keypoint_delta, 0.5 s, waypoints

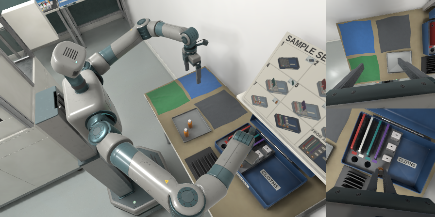R 217 971 406, 13 98 12, 66 0 -75, 17. L 33 809 893, 0 100 0, 40 0 -91, 128. Base. Camera 1078, -14 77 63, 98 18 0

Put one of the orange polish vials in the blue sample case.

R500513500504501496496500504 L500500500500500500500500500 B500500500
